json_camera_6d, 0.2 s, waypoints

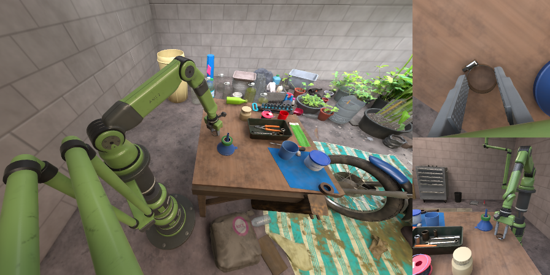R 61 -31 918, 17 53 83, 72 51 -47, 41. Camera 666, 0 -68 -74
{"arm": {"position": [0.061, -0.031, 0.918], "rotation": [0.670, -0.680, 0.298, 0.724, 0.509, -0.466], "gripper": 0.041}}

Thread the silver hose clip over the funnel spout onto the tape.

{"arm": {"position": [0.063, -0.050, 0.892], "rotation": [0.682, -0.671, 0.290, 0.712, 0.518, -0.475], "gripper": 0.032}}
